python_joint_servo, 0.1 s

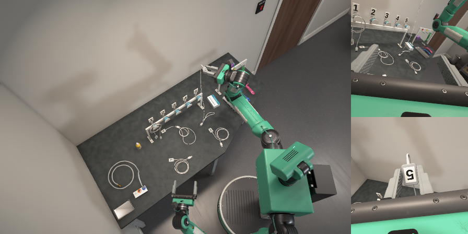R joints 74 60 1 118 -145 112 22, 464 -564 1485, 86 -46 -21, -48 -88 0, 27. L joints 43 17 -19 103 -76 74 -25, 571 16 1188, -7 -99 -7, -96 5 26, 110. Torso joints 661. Camera 524 325 2578, 8 -47 -88, -100 -6 -6
right.servo_j([1.284, 1.047, 0.025, 2.061, -2.528, 1.951, 0.390])
right.gripper.move(0.027)
left.servo_j([0.750, 0.291, -0.339, 1.792, -1.332, 1.288, -0.442])
left.gripper.move(0.110)
torso.move(0.661)

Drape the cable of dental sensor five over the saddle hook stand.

right.servo_j([1.103, 1.166, 0.074, 2.114, -2.385, 1.912, 0.524])
right.gripper.move(0.023)
